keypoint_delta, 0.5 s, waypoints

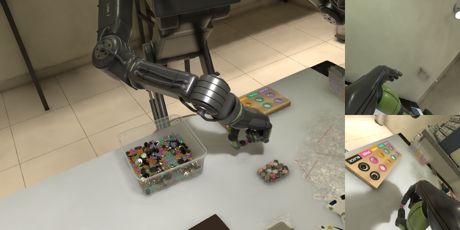R 133 579 586, 5 100 -8, 87 0 49, 2, tips 18 34 107, 18 57 108, 7 43 68, -10 41 61, -21 40 55. L 293 212 619, -79 11 -60, -57 22 79, 96, tips 15 12 123, 21 -106 124, 4 -106 125, -13 -107 122, -28 -104 102. Camera 602, -5 62 78, 100 9 0

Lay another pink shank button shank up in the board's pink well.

R518498516488487610484486595t500501499i500498500m500500500r500500500l500500500 L500500500500500500500500500
